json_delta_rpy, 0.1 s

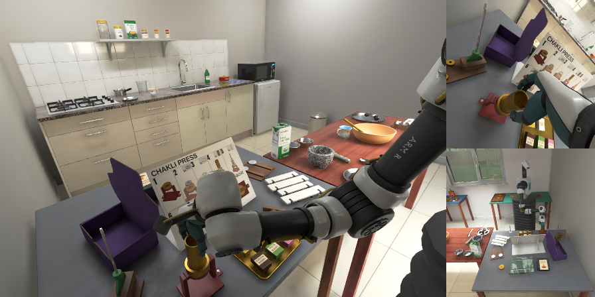R 397 -417 168, 0 0 -100, 31 -95 0, 54, tips 14 12 124, 24 80 125, 7 81 126, -10 41 59, -22 40 54. Base. Camera 431 -17 594, -26 -87 -41, -95 31 -5

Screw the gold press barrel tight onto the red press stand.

{"arm": {"position": {"x": -0.4, "y": 0.3, "z": 0.2}, "rotation": {"roll": -0.1, "pitch": 0.0, "yaw": 11.9}, "little": {"little_x": -1.0, "little_y": 0.8, "little_z": -1.2}}}
